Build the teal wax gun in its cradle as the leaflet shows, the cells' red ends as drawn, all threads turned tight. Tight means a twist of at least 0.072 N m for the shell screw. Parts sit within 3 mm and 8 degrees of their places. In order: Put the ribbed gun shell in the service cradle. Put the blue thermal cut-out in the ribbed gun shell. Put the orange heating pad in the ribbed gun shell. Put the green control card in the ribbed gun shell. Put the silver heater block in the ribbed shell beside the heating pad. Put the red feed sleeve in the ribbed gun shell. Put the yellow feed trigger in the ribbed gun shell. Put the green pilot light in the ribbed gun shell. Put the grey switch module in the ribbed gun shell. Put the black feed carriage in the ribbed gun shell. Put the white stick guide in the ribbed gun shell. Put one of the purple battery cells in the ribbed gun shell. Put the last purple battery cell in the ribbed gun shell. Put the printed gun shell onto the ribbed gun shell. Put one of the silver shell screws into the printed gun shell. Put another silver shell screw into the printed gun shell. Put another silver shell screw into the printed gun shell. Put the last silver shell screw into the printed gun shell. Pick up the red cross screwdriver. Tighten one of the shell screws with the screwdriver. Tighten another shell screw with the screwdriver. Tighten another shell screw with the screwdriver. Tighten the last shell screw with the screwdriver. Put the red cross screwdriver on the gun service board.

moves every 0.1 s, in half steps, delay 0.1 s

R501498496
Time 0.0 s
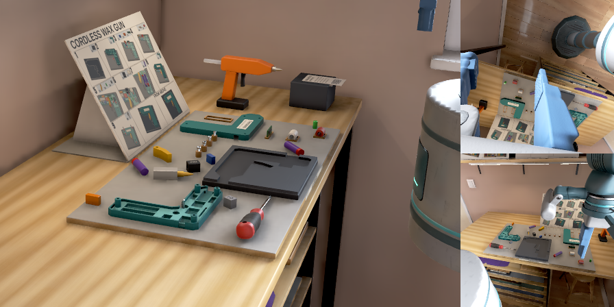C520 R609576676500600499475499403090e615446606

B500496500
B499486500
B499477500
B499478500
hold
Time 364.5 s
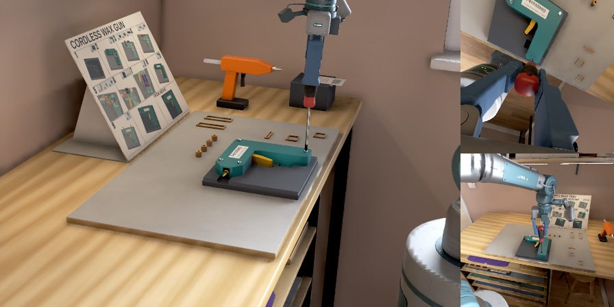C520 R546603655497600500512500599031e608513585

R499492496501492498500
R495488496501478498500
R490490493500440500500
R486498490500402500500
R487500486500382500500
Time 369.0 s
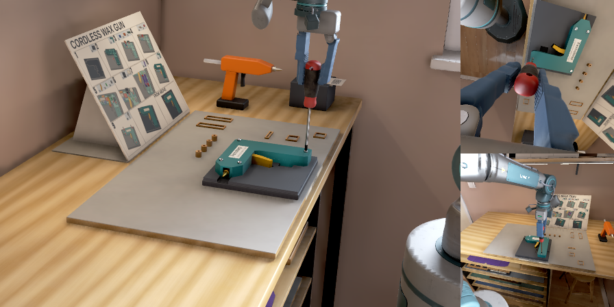C520 R542603653499600497417501556031e605514587

R516498509502624499500
R518498503502624499500
R515498500501616498500
R509498498501576498500
R502498499499530496500
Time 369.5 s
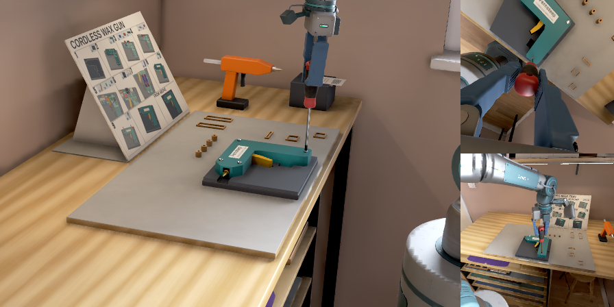C520 R546603655497600501511500599031e608513585

hold
hold
hold
R501492496500492500500
R495488495500478500500
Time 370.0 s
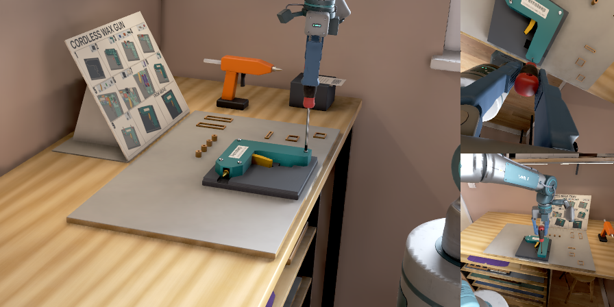C520 R546603655498600500513500599031e608513585

R490490493501438498500
R486496490500402500500
R487500488499382502500
R492498485499378502500
R495496482499378502500
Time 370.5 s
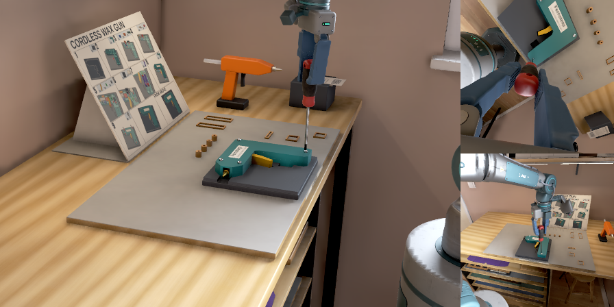C520 R543602653498600498445501584031e606514586

R497496481499378502500
R499496481499376502500
R503496480500376500500
R509496482500376500500
R513498483500378500500
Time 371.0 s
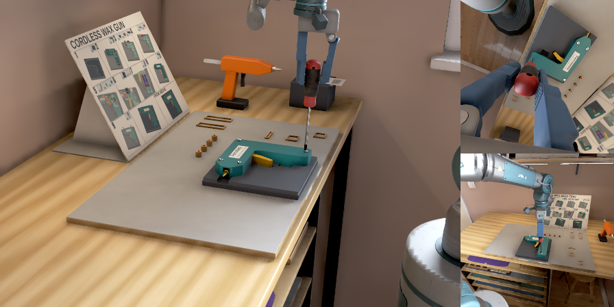C520 R542602649501600497400501490031e606513585

R514498485500378500500
R515498490500376500500
R517496492500376500500
R520496495498376499500
R519496499500376500500
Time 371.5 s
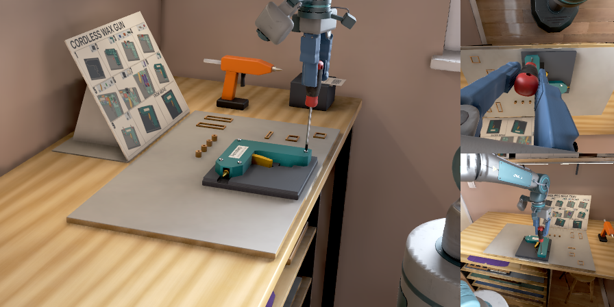C520 R546602647503600498462500407031e609513582

R517498505501376498500
R516498509501378498500
R514498510501378498500
R511496511500376500500
R509496513502376501500
